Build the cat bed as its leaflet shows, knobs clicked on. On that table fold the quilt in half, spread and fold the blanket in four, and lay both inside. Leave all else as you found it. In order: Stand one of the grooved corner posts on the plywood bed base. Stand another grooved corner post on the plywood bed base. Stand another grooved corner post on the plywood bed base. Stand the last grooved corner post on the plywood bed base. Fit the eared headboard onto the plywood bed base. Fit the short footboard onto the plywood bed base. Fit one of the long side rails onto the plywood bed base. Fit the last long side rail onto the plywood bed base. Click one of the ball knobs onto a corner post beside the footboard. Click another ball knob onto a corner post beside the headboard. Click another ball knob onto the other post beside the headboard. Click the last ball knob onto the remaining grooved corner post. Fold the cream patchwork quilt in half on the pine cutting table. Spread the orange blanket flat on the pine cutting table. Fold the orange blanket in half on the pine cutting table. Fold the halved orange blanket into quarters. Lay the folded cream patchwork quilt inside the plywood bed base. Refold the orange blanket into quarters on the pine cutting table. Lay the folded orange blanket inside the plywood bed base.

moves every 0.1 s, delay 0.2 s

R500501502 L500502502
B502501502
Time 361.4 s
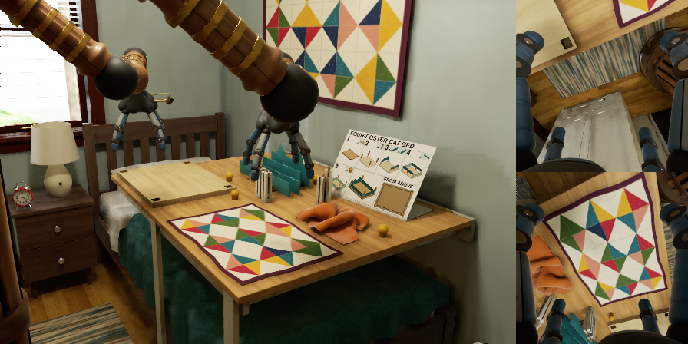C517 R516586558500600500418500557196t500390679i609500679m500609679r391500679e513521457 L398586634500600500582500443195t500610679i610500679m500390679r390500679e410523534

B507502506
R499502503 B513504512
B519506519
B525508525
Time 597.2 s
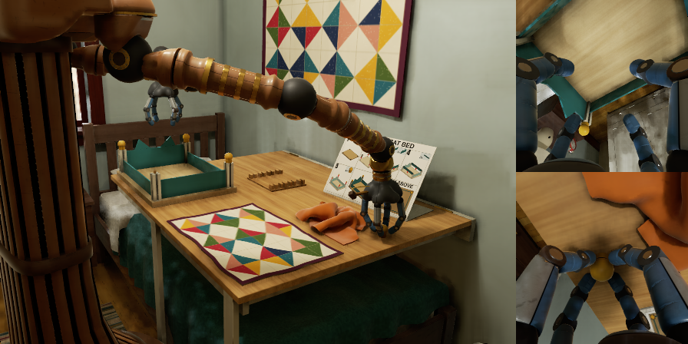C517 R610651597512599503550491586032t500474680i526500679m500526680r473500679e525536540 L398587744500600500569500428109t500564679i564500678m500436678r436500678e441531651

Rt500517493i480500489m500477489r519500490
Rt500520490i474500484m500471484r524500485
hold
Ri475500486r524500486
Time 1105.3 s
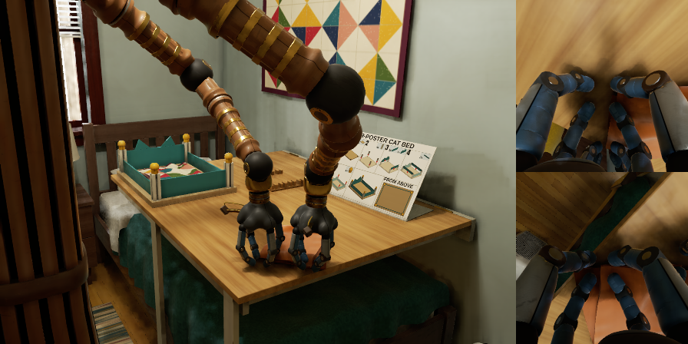C517 R541652537496600501453497588032t500475679i525500679m500526679r474500679e535522452 L506653545505600499452503588040t500530679i530500678m500471679r470500679e450528617

hold
R501502500r500499501
R502502500m501501501
R503503499
R504503499 Lr489497504
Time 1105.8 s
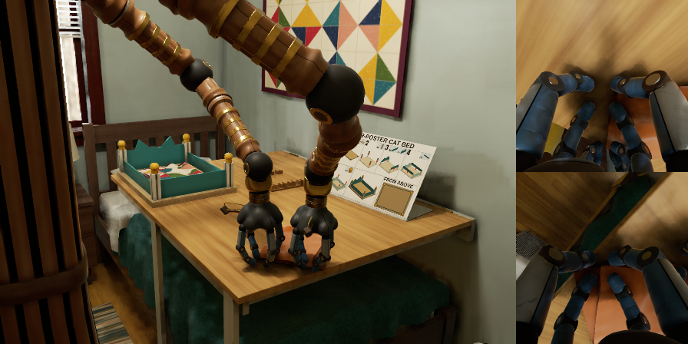C517 R541653537496600501453497588032t500475679i525500679m501526678r475500679e535522452 L506653545505600499452503588040t500530679i530500678m500471679r470500679e450528616

R504502499m499500501
R504502499m498500501r498499500
R505503499m497500501
R505503499m496499500r497499500
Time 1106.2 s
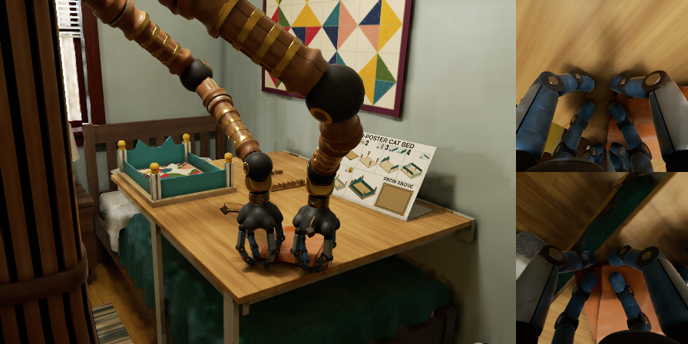C517 R543652537496600501453497588032t500475679i525500679m503526679r476500679e535522452 L505653545505600499452503588040t500530679i530500678m500471679r470500679e450528616

hold
Rm495499500r497500501 Lr491498504
Rm494498500
Lr492499504
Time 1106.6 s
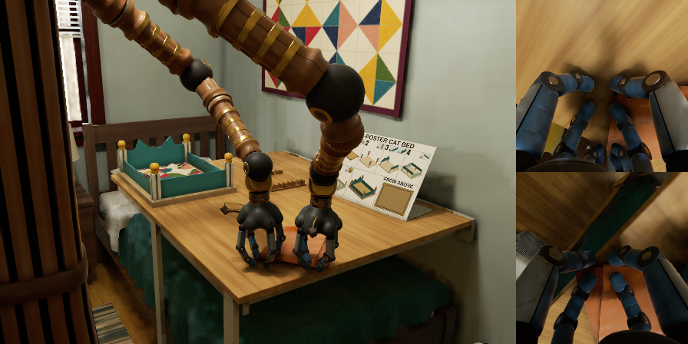C517 R544652537496600501452497588032t500475679i525500679m502526680r474500678e535522452 L506653545505600499452503588040t500530679i530500678m500471679r469498679e450528616

Rm493498500
Rm493498499r498500501 Lr493500504
R501503499499500498500
R501502499499500495500m493498499
R500501500498501493500r499500501 Lr493501504
R500500500497501492500
R501500500497500492500
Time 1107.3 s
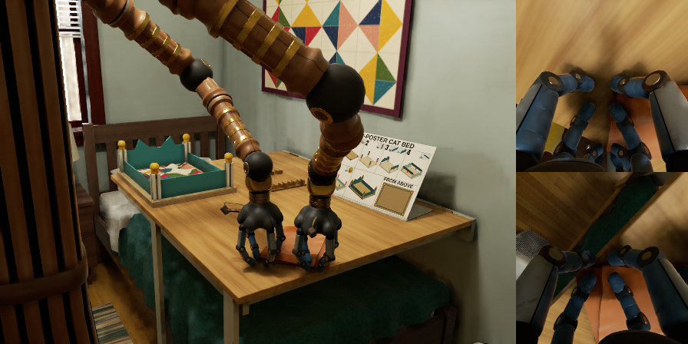C517 R544652537500600501452499588032t500475679i525500679m500526679r474500679e535522453 L506653545505600499452503588040t500530679i530500678m500471679r469499679e450528617

R502501500 Lr494501503
R503501500499501498500r501500500e503496505
R504501500
R505501500m497500500r501500499 Lr494502502
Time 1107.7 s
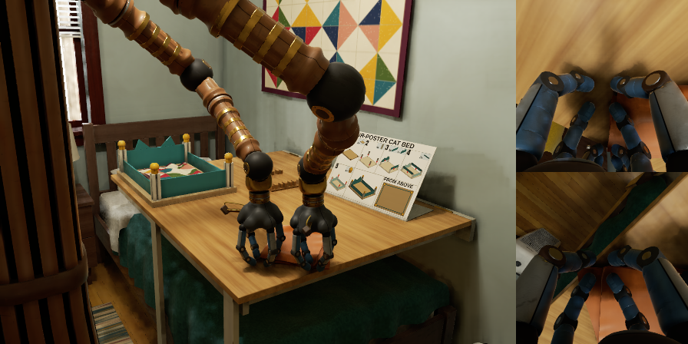C517 R544652537507600498452505588031t500475679i525500679m499525679r473500680e536521454 L506653545505600499452504588040t500530679i530500678m500471679r469499680e450528617

R505501500500500499500
R504501499
R503501499m498501501
R504501500 Lr495503503
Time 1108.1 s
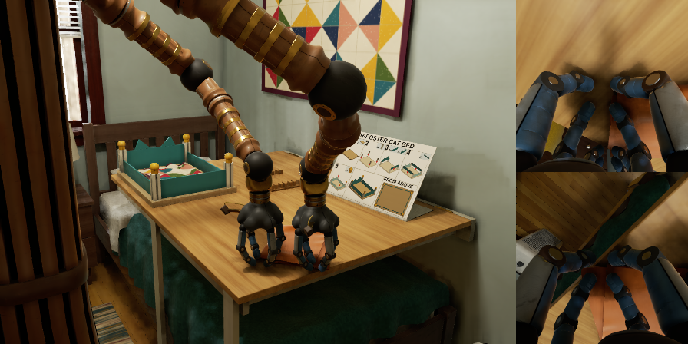C517 R546652536508600498453506588030t500475679i525500679m498524678r474500679e536521454 L506653545505600499453504588040t500530679i530500678m500471679r469499679e450528617

R504501500m499501501
R503501500m499501501
hold
Rm498501500 Lr496504502
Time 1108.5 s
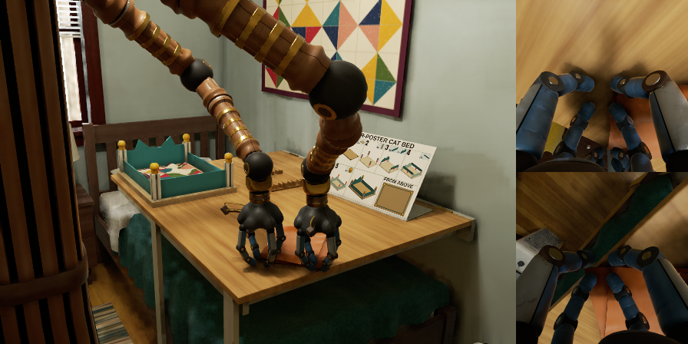C517 R547652536508600498452506588031t500475679i525500679m499525679r474500679e536521454 L506653545505600499453504588040t500530679i530500678m500471679r469499679e450528617

R501501500 L497505501
hold
R501500500 L497504501
R501494500m497501501 L497499501r497504502
R500489501 L497493500
R499487501 L498489500500500501500
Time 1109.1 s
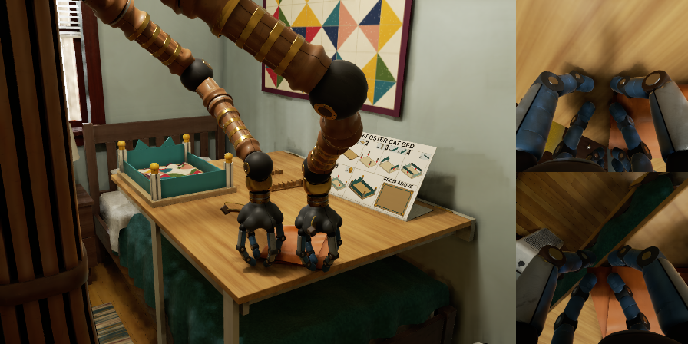C517 R548651536508600498453506588031t500475679i525500679m499526679r474500679e536520454 L506653545505600499453504588040t500530679i530500678m500471679r468500680e450527617

R498488500m502500500 L499488499r500501500
R498492500 L499493499r503498498
Rm502499499 L498498500
Lr503498498
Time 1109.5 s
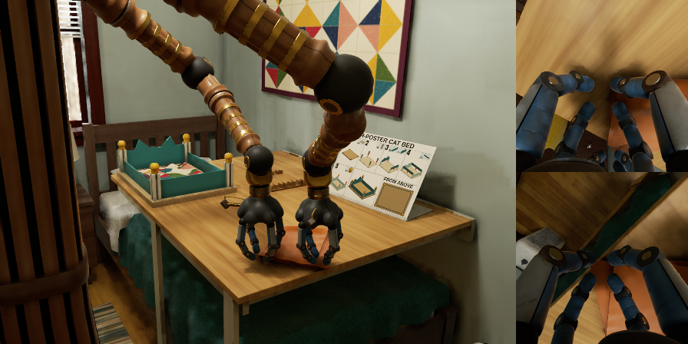C517 R548646536508600498453506588032t500475679i525500679m499526679r474500679e538517452 L506648545504600499453503588040t500530679i530500678m500471679r467502681e451526619

L499501501
Lr501499500
Rt500499500i501500500m500501500 Lm500499500r500499500
R499499498500501500500t500494500i506500500m500506500r494500500 L499499502t500506500i506500500m500493500r494500500
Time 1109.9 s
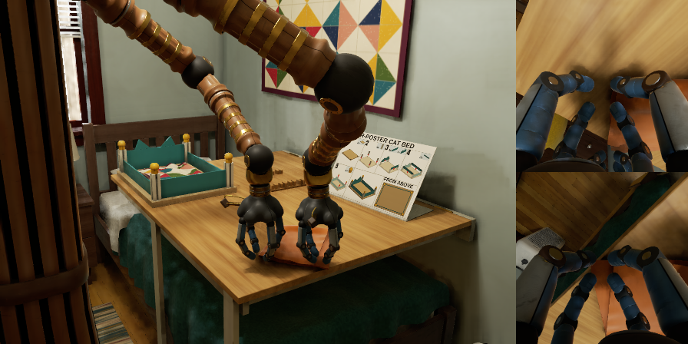C517 R548646536508600498453506588031t500475679i525500679m500525679r474500679e538517452 L505648545504600499453503588040t500530679i530500678m500471679r470500679e451525619

R499496496500502500500t500488500i512500500m500512500r488500500 L499497504t500511500i512500500m500488500r488500500
R500492492500503501500t500484500i516500500m500516500r484500500 L500495507500499501500t500516500i516500500m500483500r484500500
R500489489501505502500t500483500i518500500m500518500r482500500 L501493511500498501500t500517500i518500500m500482500r482500500
R501487486501506503500t500483500i519500500m500519500r482500500e504490483 L502490514500497501500t500514500i515500500m500485500r485500500
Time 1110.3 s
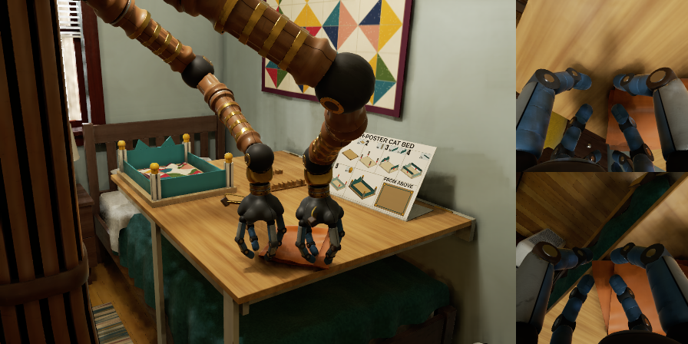C517 R548644534508600498455506589053t500463679i535500679m500535678r464500678e538516449 L506647547503600499452503588061t500541679i540500678m500460679r460500679e450525620

R501485484501507503500t500483500i519500500m500519500r481500500e504488481 L501488515500497501500
R500483483501507503500t500483500i519500500m500519500r481500500 L502487517501497501500
R497484482501508503500t500484500i517500500m500517500r482500500 L504488518501497501500
R495486482501508503500 L505489517500497501500
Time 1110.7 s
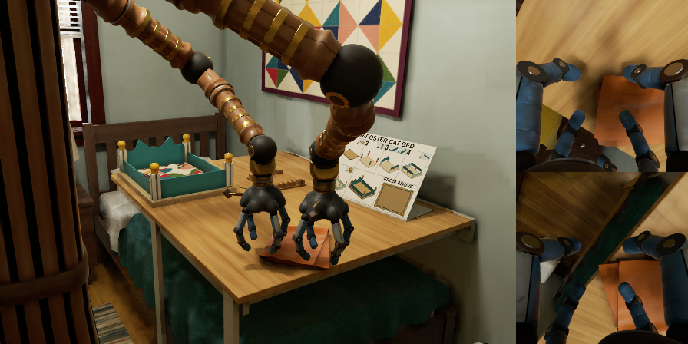C517 R548637527503600499465502593098t500441679i558500679m500558679r442500679e539512440 L507641553502600500448501585089t500555679i554500678m500446679r446500679e449521625

R493488483500508502500 L507490518500497502500e502488508
R490490485500508501500 L509493518e505489505
R488492486500508501500 L511495516e504491503
R487494486500509500500i501500500 L514497515
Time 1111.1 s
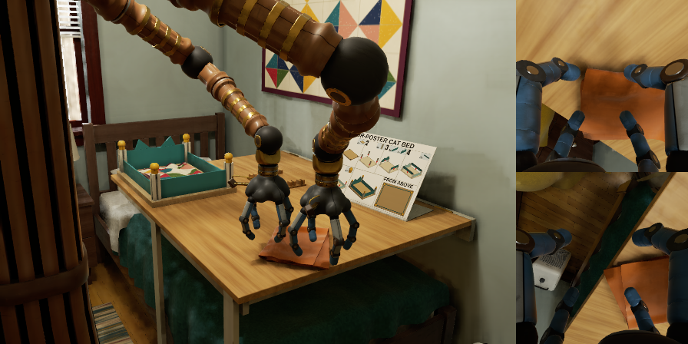C517 R545631520501600500477500597119t500431679i569500679m500569678r430500678e537510429 L511637561500600500445500583090t500555679i555500678m500445679r445500679e449517629

R485494486499509500500 L516498515
R483495486499508501500 L515499513
R484495487500508500500 L516500513
R484495486500509500500 L517501513
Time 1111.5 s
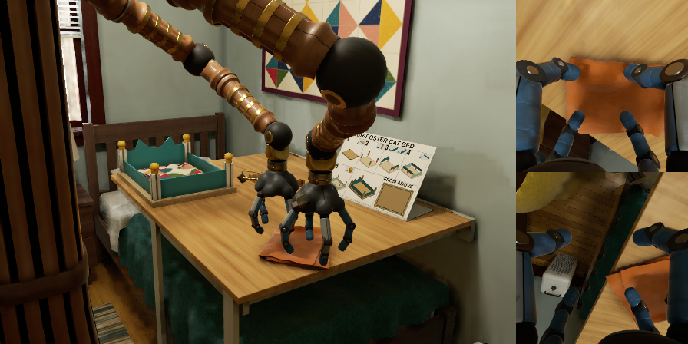C517 R539628514500600500490500599119t500431679i569500679m500569678r430500678e534511421 L518636567499600500445500584090t500555679i555500678m500445679r445500679e451515628

R484495486500509500500 L517501513e508496495
R484495487499508500500 L517502512e509496494
R484495486499508500500 L518502510e509498492
R484495486500509500500e493498485 L518504509e509499489
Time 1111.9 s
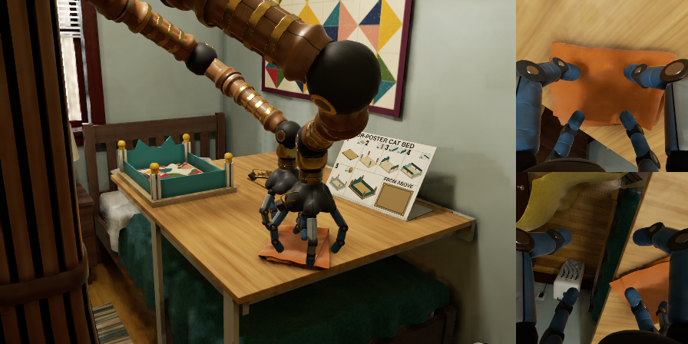C517 R533625508500600500504500600119t500431679i569500679m500569678r430500678e529512413 L527636572499600500445500584090t500555679i555500678m500445679r445500679e453515626

R483495486500509500500 L518505507
R485496487500508500500 L517506505
R486496489500507501500 L515505504
R489496492499505500500 L512504503
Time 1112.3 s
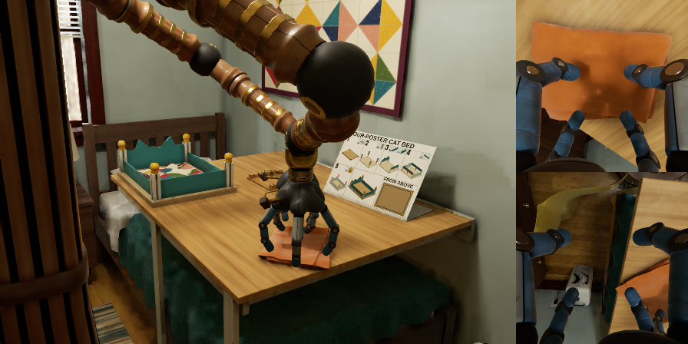C517 R527623502501600500516500599119t500431679i569500679m500569678r430500678e526512408 L534638575499600499445500583090t500555679i555500678m500445679r445500679e456515622

R492498494499503500500 L508504502
R494500496500502500500 L504503501
R497500499500501500500
R498500500 L499500500
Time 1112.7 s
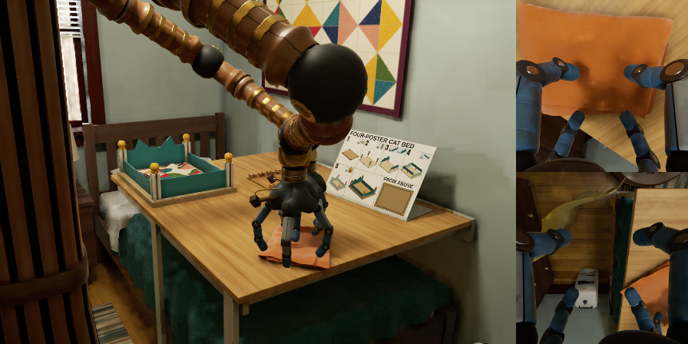C517 R523622499500600500523500597119t500431679i569500679m500569678r430500678e523513403 L539639576499600500445500583090t500555679i555500678m500445679r445500679e459516617

hold
hold
L498503501
L497507501
L495511501
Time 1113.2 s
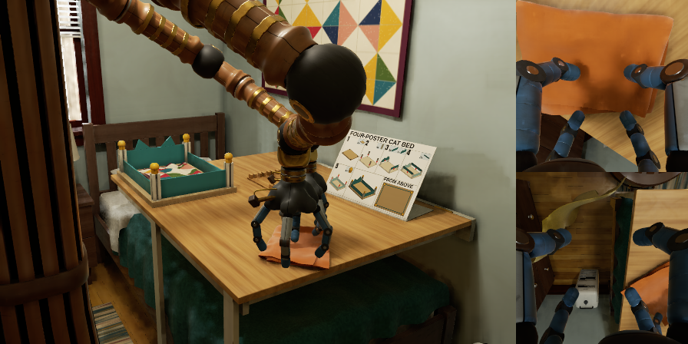C517 R523622499500600500523500597119t500431679i569500679m500569678r430500678e522513402 L540639576500600500445500583090t500555679i555500678m500445679r445500679e459517616

L493515501
L494518501500499499500
L495518501e502506492
L496516501
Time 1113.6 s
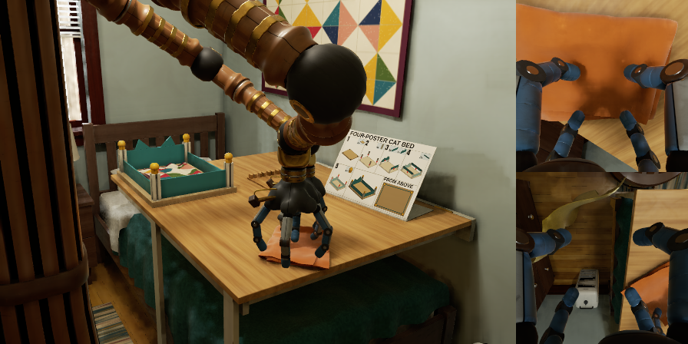C517 R523622499500600500523500597119t500431679i569500679m500569678r430500678e522513402 L538645576500600500445500583090t500555679i555500678m500445679r445500679e458520614

L498512501
L498507500
L498503500501500500500
hold
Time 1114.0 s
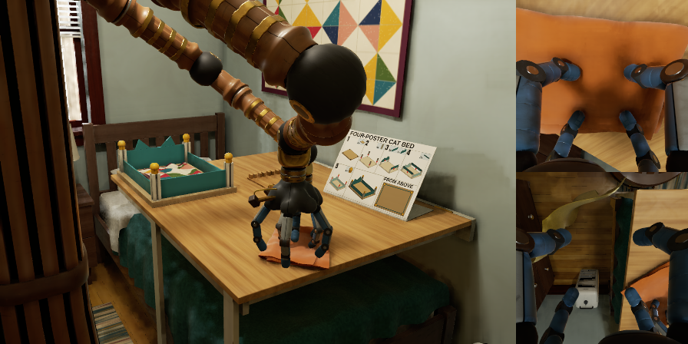C517 R523622499500600500523500597119t500431679i569500679m500569678r430500678e522513402 L537651577500600500444500583090t500555679i555500678m500445679r445500679e458522612

Li500499501
hold
L498503501
L498504500
L498504500i501500500
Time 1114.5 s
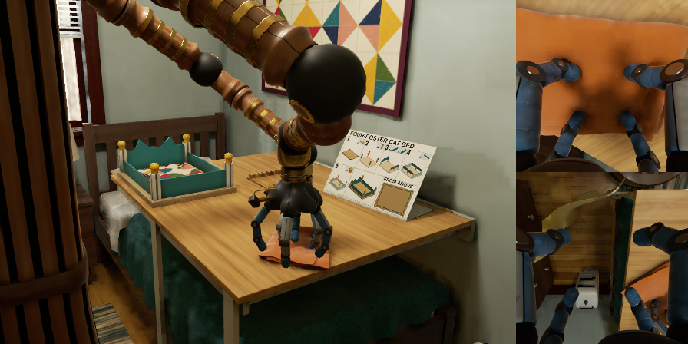C517 R523622499500600500523500597119t500431679i569500679m500569678r430500678e522513402 L537651577500600500444500583090t500555679i555500679m500445679r445500679e458522611

hold
hold
L491504497500498500500
L484503494500495500500m501500500
L480504493500494500500r500500501
